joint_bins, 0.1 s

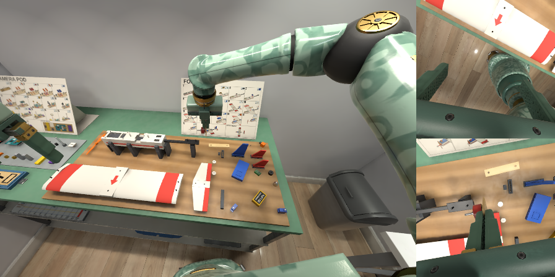R joints 118 12 -117 82 128 -83 98, 552 -59 219, 16 -4 -99, -17 -99 1, 2. L joints 138 74 -110 122 154 -126 93, 365 341 330, 0 0 -100, 0 -100 0, 110. Torso joints 327. Base. Head -8 46. Camera 149 -11 564, 69 -10 -72, -14 -99 0

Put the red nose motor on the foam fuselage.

128 128 128 128 128 128 128 1 128 127 128 128 128 128 128 255 128 132 147 127 128 128
